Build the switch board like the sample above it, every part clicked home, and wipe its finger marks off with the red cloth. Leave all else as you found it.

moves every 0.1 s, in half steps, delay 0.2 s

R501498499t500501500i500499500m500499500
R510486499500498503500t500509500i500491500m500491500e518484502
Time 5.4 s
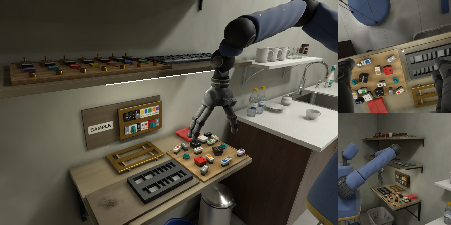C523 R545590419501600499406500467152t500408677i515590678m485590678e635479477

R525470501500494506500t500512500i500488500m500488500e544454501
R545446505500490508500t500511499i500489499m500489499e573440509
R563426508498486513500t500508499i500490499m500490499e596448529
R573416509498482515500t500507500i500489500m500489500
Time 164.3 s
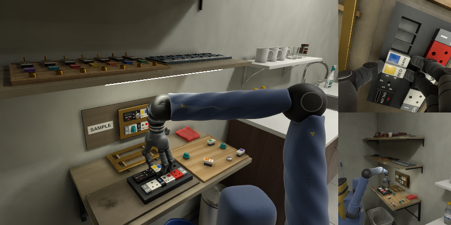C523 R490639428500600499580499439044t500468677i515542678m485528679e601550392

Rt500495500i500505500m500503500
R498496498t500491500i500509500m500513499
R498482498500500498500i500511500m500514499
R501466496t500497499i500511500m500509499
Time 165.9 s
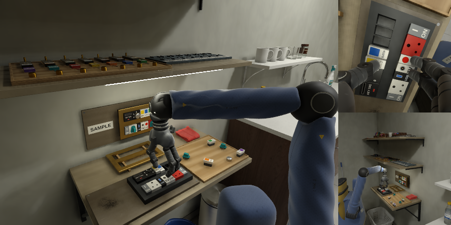C523 R497633421506600495577492436059t500459677i515540678m485540678e603547384

R501526496
R501530496
R501532496
R503534494
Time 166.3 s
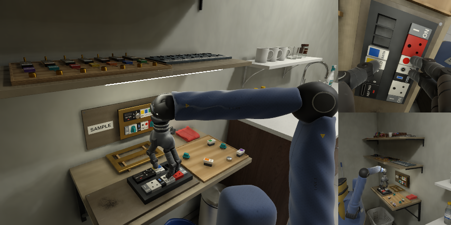C523 R497635421505600496577494436058t500459676i515540678m485540678e605548388

R503534494
Rt500501502
hold
Rt500501503
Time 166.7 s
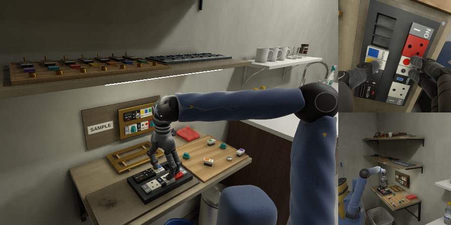C523 R497636420502600498577497436059t500458675i515540678m485539678e608549389

R501530496t500495503i500506500m500506500
R501514496497500494500t500492503i500509500m500509500
R500496498500502498500t500490503i500507500m500510500e498496488
R502484502500502500500t500489502m500505500e500494484
R505478507498506500500m500501500e500492486
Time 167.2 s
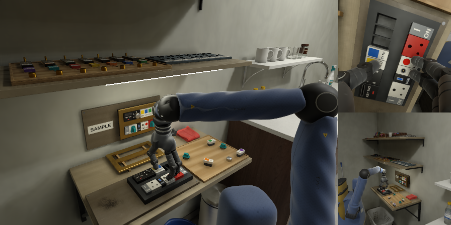C523 R497635420501600500576499436065t500457677i515546678m485545678e609549389

R520482519498518500500t500500498m500499500
R535492539500532498500t500503498
R554500562500548498500m500499500
R566502576500560500500
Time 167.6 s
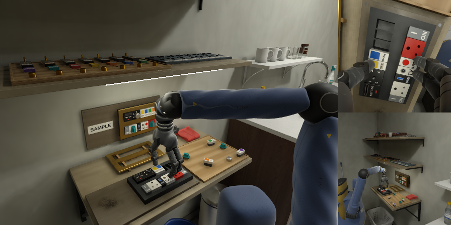C523 R500632424500600499570499428076t500449677i515547678m485548678e612548388

R575502587500566500500
R577500589500568498500
R575500587502568498500e526504500
R577500587502570498500e525502491
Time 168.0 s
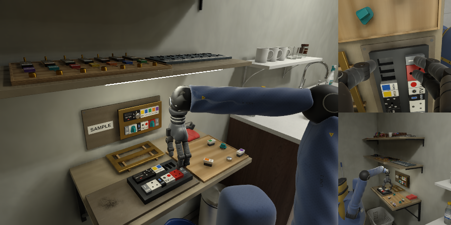C523 R515633441500600498533498405073t500451676i515547678m485548678e621552395

R579500587502570498500e523508507
R577502589502570498500e517506508
R576502591502570498500e510502503
R577498589502570498500e508506513
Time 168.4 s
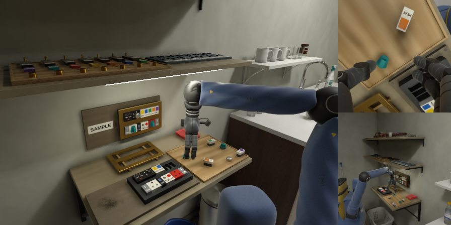C523 R532633461499600498481498402073t500451676i515547678m485548678e626553395

R577500587502568498500e504510519
R575500587502566498500e494504511
R566498576503560496500e492506513
R556496566503552496500e495510524
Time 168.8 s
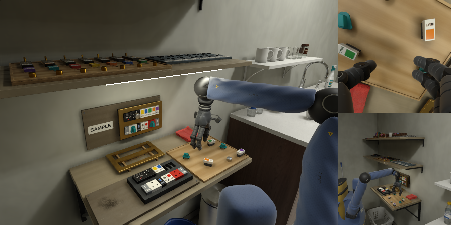C523 R548634480499600499435498424073t500451676i515547678m485548678e627554397

R545500555502542498500e497512526
R535500541502532498500e492504513
R525500526502522498500e488500502
R514498514502514498500e490498499
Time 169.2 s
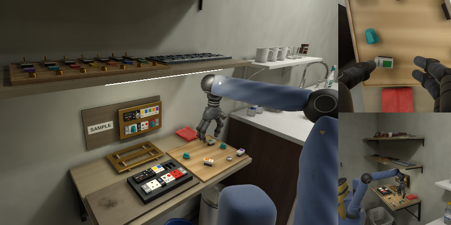C523 R560634494499600499413499451073t500451676i515547678m485548678e626556401

R505498507e494500501
hold
hold
hold
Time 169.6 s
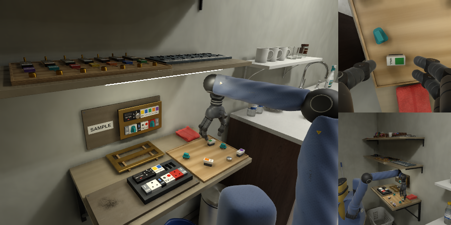C523 R563634497500600500409500459073t500451676i515547678m485548678e625555400

R496512497500502500500t500504500i500496500m500496500
R496526497t500512500i500488500m500488500
R496532499t500512500m500488500
R496528497t500512500i500488500m500488500
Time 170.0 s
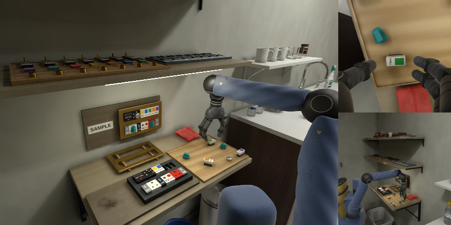C523 R563637497500600500408500460066t500455676i515543678m485544678e627557402

R496520497t500503500i500498500m500497500
R498512498t500515497i500489498m500489498
Rt500504500i500495500m500495500
R498500498
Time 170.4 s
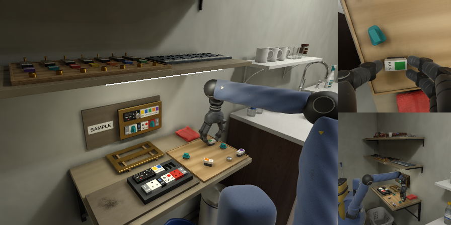C523 R563642497500600500408500460044t500467676i515533678m485533678e630559405

Rt500507498i500493499m500496499
Rt500519494i500486496m500488496
Rt500522492i500484495m500486495
Rt500515495i500485496m500492498
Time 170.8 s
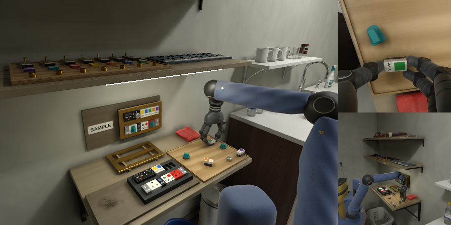C523 R563642497500600500408500460034t500471676i515532678m485525676e630559405

Rt500511497i500485497m500499501
R496496497502502498500t500506499i500487498m500504503
R491488491502506498500t500504499i500489498m500506502
R482476481500512500500t500502500i500491499m500507502
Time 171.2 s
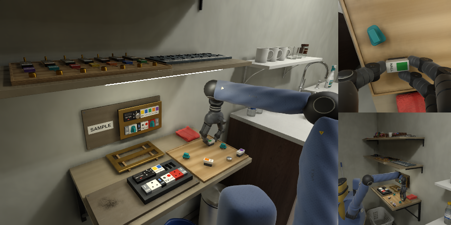C523 R563642498500600500408500461030t500474675i515534678m485519675e630559405

R466460465500520500500t500501500i500492498
R450450451500530500500t500500501i500493499m500504501e471480474
R434454435500540500500i500494499m500503501e467474461
R424466423500548500500t500501499i500495499e474480470
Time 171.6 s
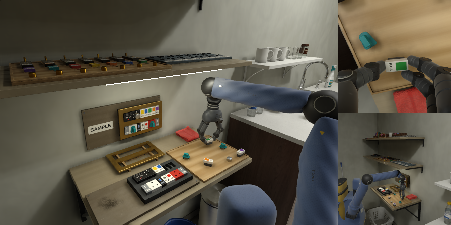C523 R556636491500600500403500474035t500471676i515533678m485526677e627556401

R418484418500552500500t500501499i500496499m500502500e491496495
R418494418500554502500i500497499e494498497
R416500418498554502500e489496494
R415498416498554502500t500504499i500495499m500499500e486498500
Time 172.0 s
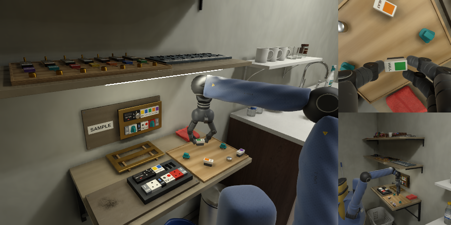C523 R539632475501600501401501512038t500470677i515532678m485528678e623553396

R413500416500554502500t500507499i500493499m500497500e482496496
R417502416500554502500t500507498m500496499e481500504
R417500416500554502500m500498499e479498503
R418500420497552504500t500503499i500494499m500501500e475498503
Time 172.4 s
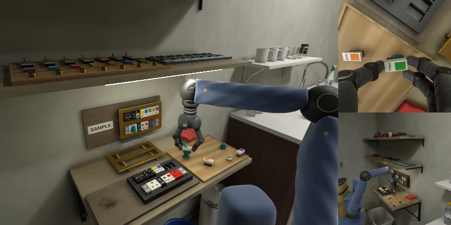C523 R522632457501600501413500550035t500471676i515532678m485526677e618551394

R425500425497546504500t500501500i500495499e475502509
R434500435498542502500m500503501
R448500449500534502500t500501500i500496499
R457500458500526502500t500501500
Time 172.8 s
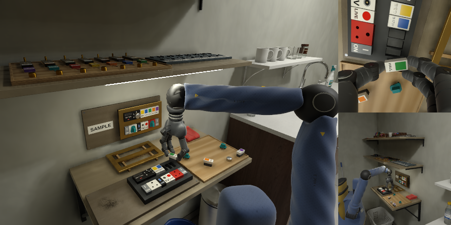C523 R506632441501600501436500577036t500471677i515532679m485527677e611551394

R472500472498518502500
R480500481498512502500i500497499m500501500
hold
Rm500501500
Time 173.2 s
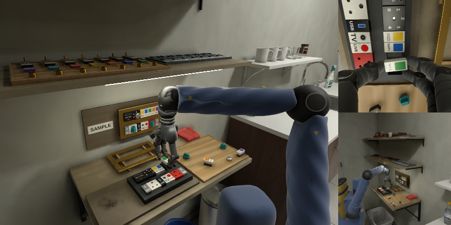C523 R500633435500600500448500586038t500470677i515532678m485528678e608552398

Rt500501499m500501500
hold
hold
R497500494503508496500t500505499i500495499m500498500
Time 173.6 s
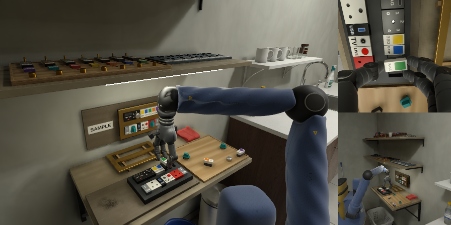C523 R499633435500600500449500586038t500469677i515532678m485529678e608553398

R495502491505514495500t500508498i500493498m500496499
R493504491505510497500t500510497i500491498m500494498
R497504495t500508498m500496499
R500506498t500505499i500493499m500499500
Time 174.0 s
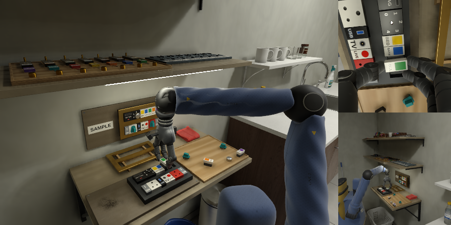C523 R499634434502600502454499589035t500471676i515532678m485526677e606552397

R498506498t500503500m500501501
Rt500502500i500494499m500503501
Rt500501500i500495499
Ri500496499m500503500
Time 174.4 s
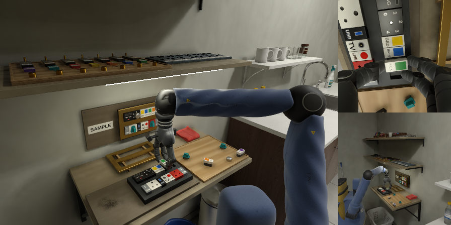C523 R499635434502600502454499589035t500471677i515532678m485525677e606553398

hold
Rt500501499i500497499m500502500
hold
R501498496500502498500
R501502496t500504499i500495499m500499500
R498504498t500508498i500493498m500496499
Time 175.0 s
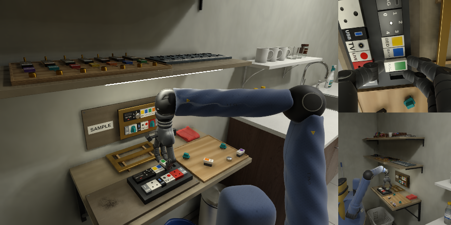C523 R499635434502600502455499589038t500470676i515532678m485528677e606552398

R498504500t500511498i500490498m500494499
R498502498t500509498e506500503
R498502498t500506498i500492498m500498500e506500503
R498502498t500503499i500493498m500501500e503502505
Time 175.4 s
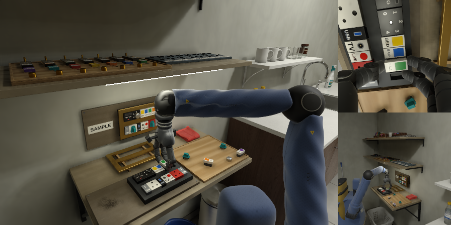C523 R499636434503600502455499589034t500472676i515532678m485524677e606553399

R498502498t500502500i500494499m500503501e503504505
Rt500501500i500495499m500504501e504502503
hold
R498498498500500500500t500501499i500496499m500503500
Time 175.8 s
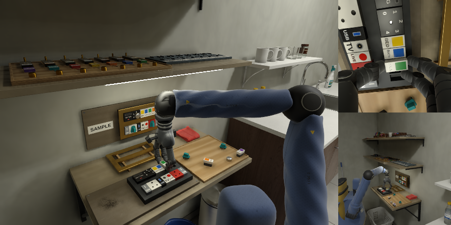C523 R499637434503600502455499589035t500471677i515532678m485525677e606553399

Rt500504499i500493499m500499500
R500500498502502498500t500516495i500485496m500491497
R500500498504504499500t500528489i500475492m500480494
R501504496508502501500t500535483i500468488m500476490
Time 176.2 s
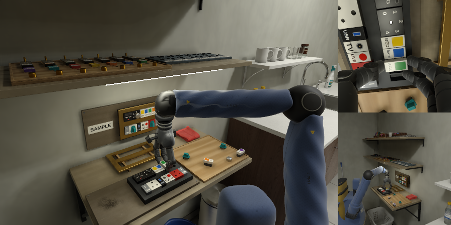C523 R499637434503600503456499590034t500472676i515532678m485525677e606553399

R501510496511500506500t500532485i500466488m500483494
R498514498509500505500t500531486i500464487m500493498
R498516500t500529488i500464488m500498501
R496514501t500527488i500467489m500499500
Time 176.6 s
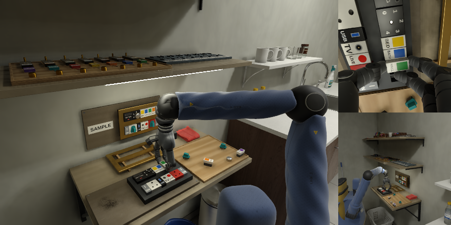C523 R499638433501600509457492590023t500476675i515533678m485510672e610553400

Rt500526489i500471491m500496498
R498510502t500525490i500472491m500496498
Rt500524491i500472492m500497499
Rt500518494i500479495m500498500
R498504502499500504500t500506498i500492499m500499500
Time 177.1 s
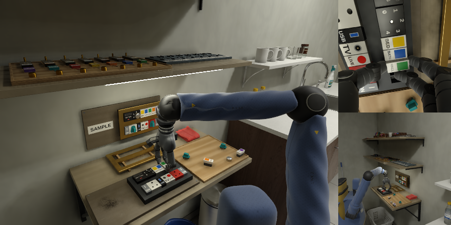C523 R499639433501600508457493590024t500476675i515534678m485510672e610554401

R498500502499498508500t500499500i500501500m500501500
R500500502499498508500t500498500i500502500m500502500
Rt500498500i500503500m500504500
Rt500497500i500504500m500506501
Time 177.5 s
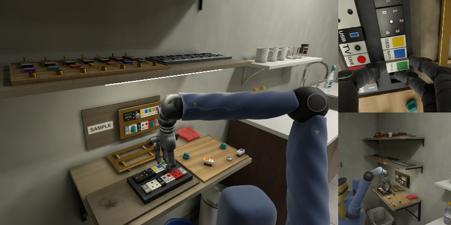C523 R499639433497600507456492590027t500473675i515535679m485510672e614556404

R496496497t500491501i500505500m500521504
R496482497t500489502i500501500m500526505e496492483
R498466498i500498499m500520504
R496458499t500497501i500497499m500508502
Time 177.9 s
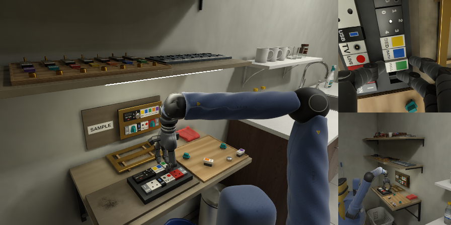C523 R499638433496600507456492590041t500467675i515539679m485523675e614555402

R493464507500498500500
R481480524502492500500
R471492534502488500500i500499500
R473502533500488498500
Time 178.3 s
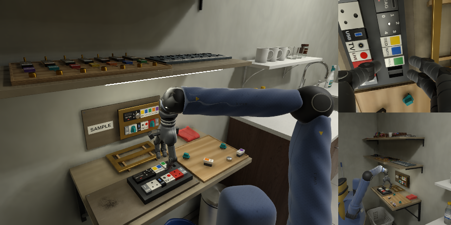C523 R498631435496600507455492589052t500462677i515537678m485536678e611553398

R479506523500492498500e477500503
R488506511502496500500
R496506501
R500508498
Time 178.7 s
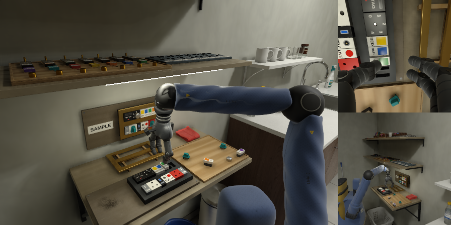C523 R493632442496600507449492585051t500462677i515536678m485536678e605553399

R498510498
R496514497
R496518499
R496524501
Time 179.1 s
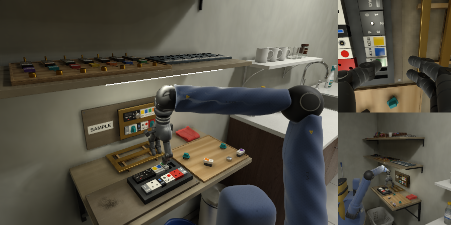C523 R493633442495600507448491585051t500462677i515536678m485536678e606553401

R495528503
R493534505t500501501
R495532503
R495534503
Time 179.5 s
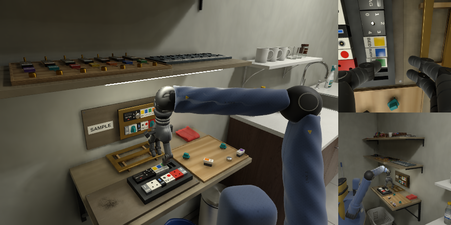C523 R493635442496600506448493585050t500463675i515536678m485536678e605554402

hold
Rt500499503
hold
R495528503t500493504i500505500m500505500
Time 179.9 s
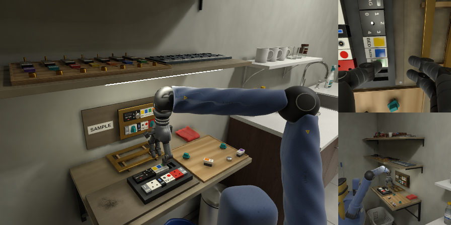C523 R493635442497600504448495585050t500463675i515536678m485536678e604554402

R496512501506500503500t500484504i500511500m500511500
R498496498502500500500t500482503e507498493
R503490496500500500500t500481502e506494489
R509488493500500500500t500485500
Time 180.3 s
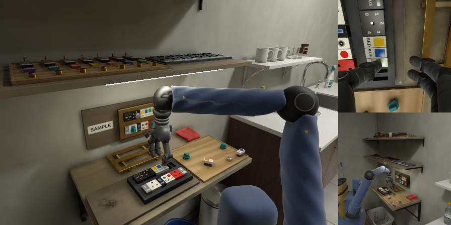C523 R493635442498600502447497585059t500460677i515543678m485542678e602554401

R526488500502494500500t500500499
R546494504502488500500t500506499
R575496510500480500500t500507499
R597498513500474500500e583498483
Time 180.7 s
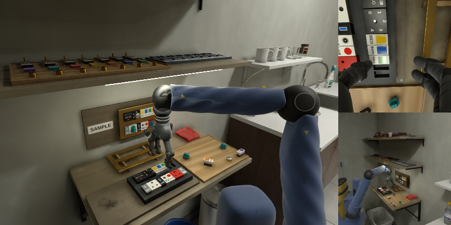C523 R497634442499600502445498583079t500445678i515547678m485547678e607553399

R611498515500470500500t500502499e591496472
R615498514498470498500e587496467
R615498514498470498500t500501500e581498465
R611500513501470496500e574500462
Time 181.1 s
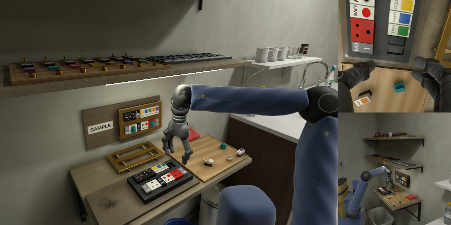C523 R518633445498600501430498571073t500451677i515547678m485547678e626552394

R599500511501472496500e559500464
R583498511501476496500e545500466
R563498509500482498500e532500472
R546498506500488498500
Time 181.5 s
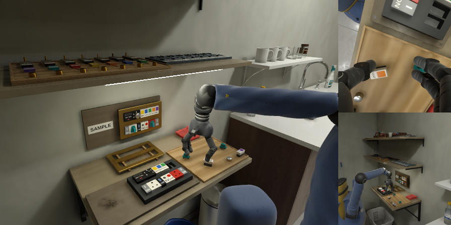C523 R541634448499600500416499554073t500451677i515547678m485547678e641553386

R526502502500494498500
R512506500501496496500
hold
hold
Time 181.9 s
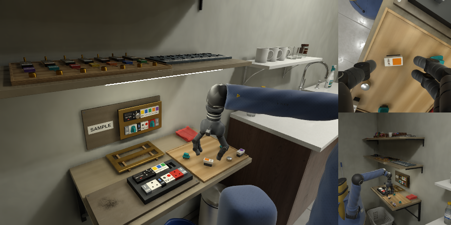C523 R550634450499600500412499547073t500452677i515547678m485547678e645553384

R498498498
hold
R498500498t500504500i500496500m500496500
R498512500t500512500i500488500m500488500
R500526502500498502500t500512500i500488500m500488500
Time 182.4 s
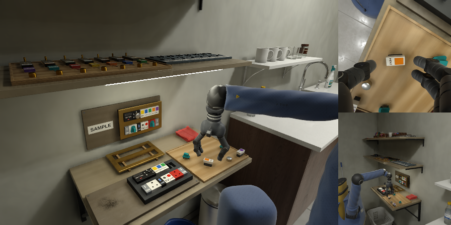C523 R551635450500600500412500547072t500452677i515547678m485547678e644553383

R502532502t500512500i500488500m500488500
R502528500t500504499i500497499m500497499
R498520498t500516496i500488498m500488498
R497512495t500502500i500499500m500499500
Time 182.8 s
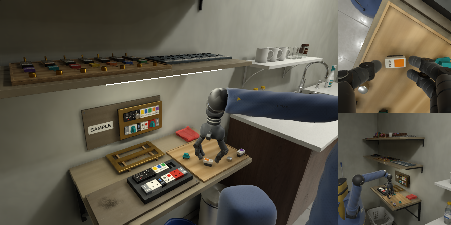C523 R551640451499600500411500546046t500465677i515534678m485534678e648556388

Rt500513497i500490498m500490498
Rt500521493i500481495m500485496
Rt500523491i500480494m500484495
Rt500519494i500480495m500489497
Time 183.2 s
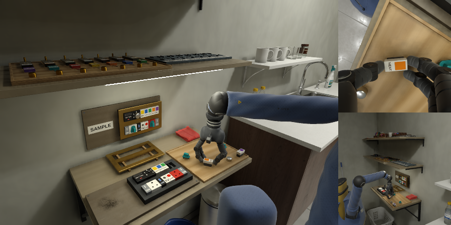C523 R551642451499600500411499546035t500472675i515532678m485526677e649557389

Rt500512497i500482496m500499501
Rt500506499i500485498m500505503
Rt500503500i500488498m500508503
R496498497t500501500i500490498m500509502
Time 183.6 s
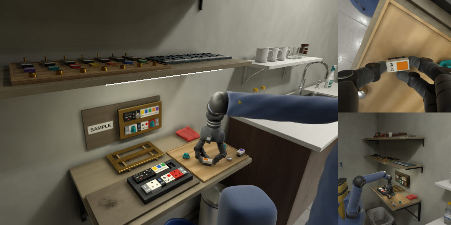C523 R551642451499600500411499546027t500475675i515534678m485515674e649557389

R488492496500502498500t500501500i500492499m500507502e487492494
R477482493500508498500t500501500i500493499m500505501e475488493
R455468486500514498500t500501500i500494499m500504501e462486497
R436460481500520500500t500501500i500495499e451486501
